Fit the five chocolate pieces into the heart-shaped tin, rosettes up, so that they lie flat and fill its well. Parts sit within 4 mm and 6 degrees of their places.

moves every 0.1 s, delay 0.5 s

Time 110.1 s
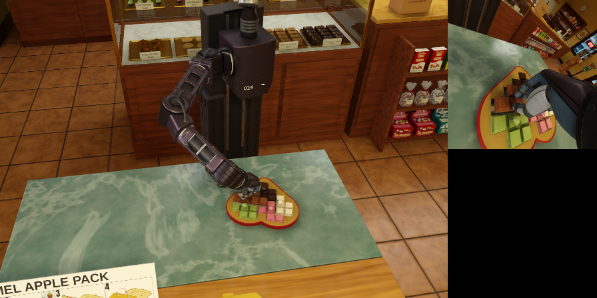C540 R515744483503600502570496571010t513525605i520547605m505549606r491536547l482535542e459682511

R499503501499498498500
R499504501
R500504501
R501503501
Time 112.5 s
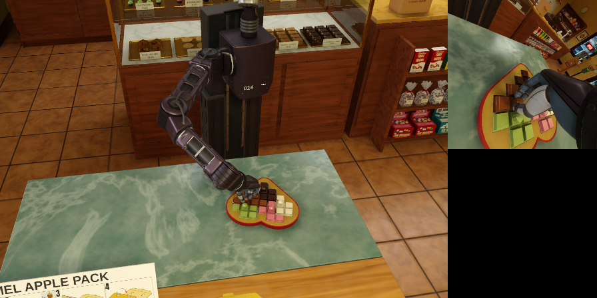C540 R515747482507600497570497571010t512525605i520546605m505549605r491536547l482535542e456683512

R500500501
hold
Ri499496498
Rt500506499i499498500m500497499
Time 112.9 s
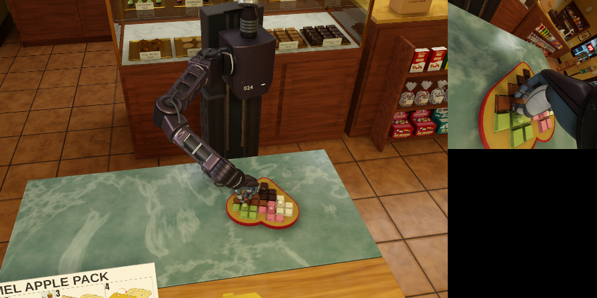C540 R515748483509599491570500572010t512525605i520546605m505549605r491536547l482535542e453683513

Rt500499500i500501500m500501500
R501499501t500498500i500502500m500502500
Rt500496500i500504500m500504500
R501492501t500489500i501516500m500513500r500499502l500500501
R500482501t500484499i500519499m500519499r500499503l500499503
R500469503t500490499i500518499m500514499r500499506l501498505
R501458507501500501500i499509500m500507500l500499503e493479504
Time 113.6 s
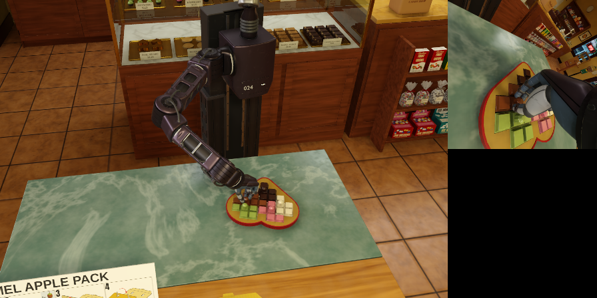C540 R515748483509599490570501572012t512523605i520547606m505550606r491536547l482535542e453683513

R501459516502500502500r500500502e491479505
R501469526504500504500r500500502l500500501e489483507
R501482533505500505500
R502492536505500505500l501500501
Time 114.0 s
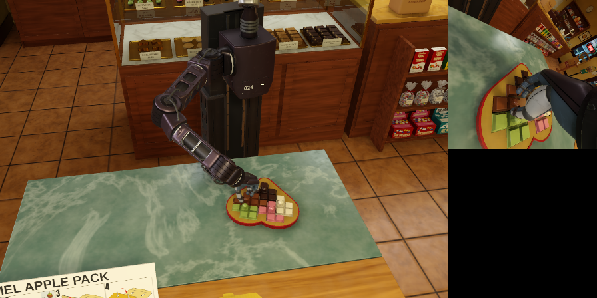C540 R515740483509599490570501572044t512510604i520566605m505567605r491535550l482534545e452680514

R502498531505500504500r500500502l501500501
R501500522504500503500l500500501
R501500512l500500501
R501500505l500500501
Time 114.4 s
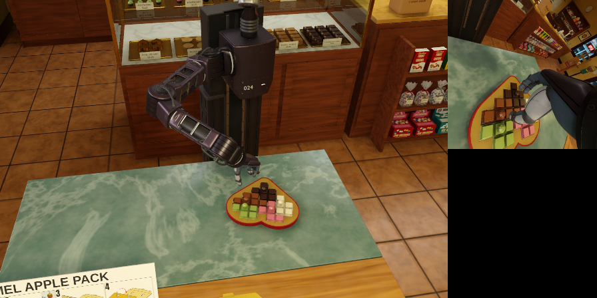C540 R515727491505600494570501572047t512509604i520569605m506569605r491534553l482533547e448673517

hold
hold
hold
hold
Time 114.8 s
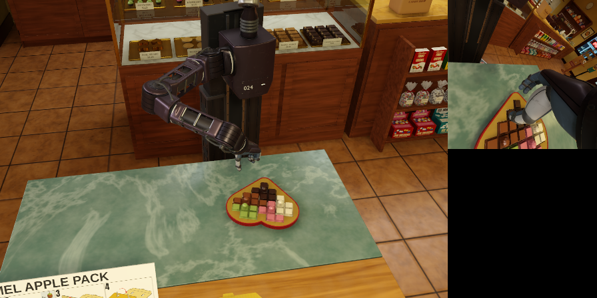C540 R515727503500600499570500572047t512509604i520569605m506569605r491534555l482533549e445672518

hold
hold
hold
hold
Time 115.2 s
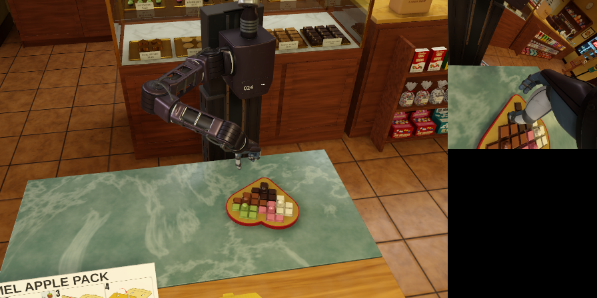C540 R515727503500600500570500572047t512509604i520569605m506569605r491534555l482533549e445672518

hold
hold
hold
hold
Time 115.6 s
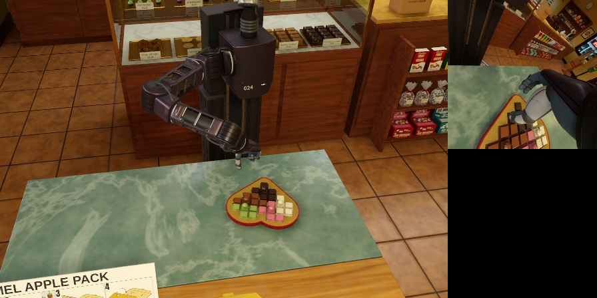C540 R515727503500600500570500572047t512509604i520569605m506569605r491534555l482533549e445672518

done
